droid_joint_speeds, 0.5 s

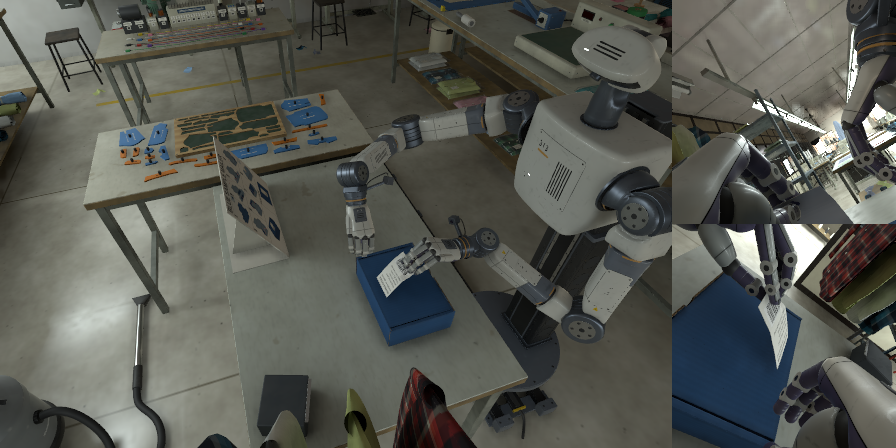R joints 63 37 -63 82 93 -71 -46, 585 -125 916, 0 -2 -100, 13 99 -2, 26, tips 15 26 125, 21 67 125, 4 67 125, -12 68 122, -27 70 109. L joints 6 10 -52 116 -70 -57 71, 511 3 955, 85 -3 -53, -53 -6 -85, 0, tips 15 -40 123, 22 -50 126, 4 -53 124, -13 -46 121, -27 -49 109. Torso joints 700. Base. Camera 874 604 1799, -19 -68 -71, -95 30 -4

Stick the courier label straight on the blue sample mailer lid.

[-0.04, 0.01, -0.04, 0.22, -0.19, 0.13, 0.38, 0.73, 0.000, 0.000, 0.000, 0.000, 0.000, 0.000, 0.000, 0.000, 0.000, 0.000, 0.000, 0.000, 0.000, 0.000, 0.000, -0.11, 0.02, -0.04, -0.05, -0.18, -0.01, 0.21, 1.00, 0.000, 0.000, 0.000, 0.000, 0.000, 0.000, 0.000, 0.000, 0.000, 0.000, 0.000, 0.000, 0.000, 0.000, 0.000, 0.000, 0.000, 0.000, 0.000]
